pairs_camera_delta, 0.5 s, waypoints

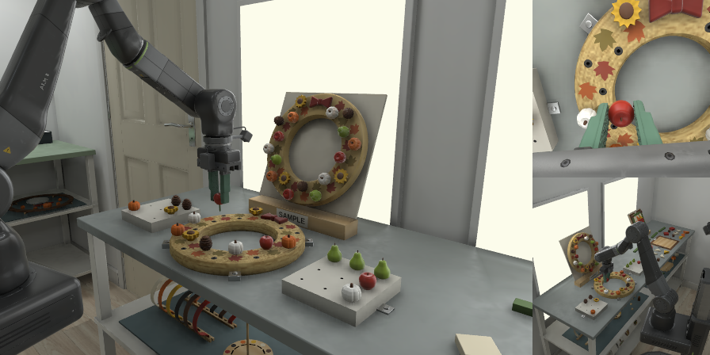R -115 48 1012, 1 97 23, 73 15 -67, 28. Base. Camera 384, 0 -97 -23

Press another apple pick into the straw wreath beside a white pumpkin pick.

position x=-20 y=+12 z=+26 rotation rx=+0.3 ry=-0.1 rz=+0.2 grip=-10
